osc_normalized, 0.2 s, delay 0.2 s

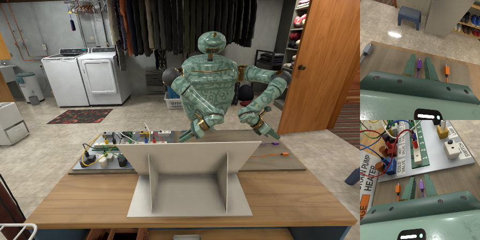R 498 -237 66, -7 -81 -58, -100 9 -1, 24. L 539 251 65, 8 81 -59, 99 -10 0, 24. Base. Camera 1246 -310 537, -90 8 -43, 10 99 -3

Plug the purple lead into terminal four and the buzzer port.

[-0.002, -0.001, -0.006, 0.000, 0.000, 0.000, 0.56, -0.003, -0.003, -0.012, 0.000, 0.000, 0.000, 0.56, 0.000, 0.000, 0.000]
